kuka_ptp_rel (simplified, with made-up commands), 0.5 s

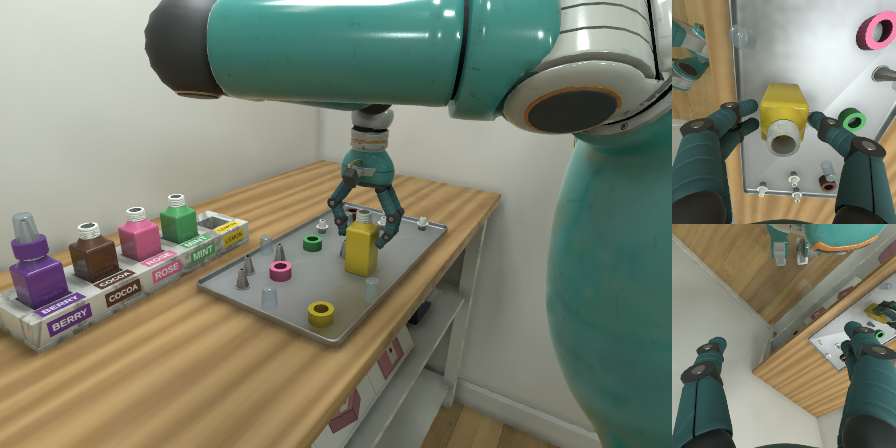R joints 111 53 -48 120 122 -108 11, 293 -84 1162, 0 0 -100, 0 100 0, 126, tips 0 -75 146, 12 74 147, -12 74 147. L joints 67 80 -63 128 -97 80 108, 363 270 878, 1 0 -100, 72 70 1, 56, tips 0 37 145, 12 -36 146, -12 -36 146. Torso joints 466. Base. Camera -246 528 1170, 87 -30 -39, -31 -95 3

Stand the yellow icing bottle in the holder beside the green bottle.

L: PTP_REL {A1 -0.48, A2 -0.03, A3 -0.19, A4 -0.20, A5 -0.50, A6 -0.40, A7 -0.22}
L: GRIP(46.5)
L: SET_thumb({thumb_x 0.0, thumb_y -4.8, thumb_z 0.0})
L: SET_index({index_x 0.0, index_y 4.9, index_z 0.0})
L: SET_middle({middle_x 0.0, middle_y 5.3, middle_z 0.0})
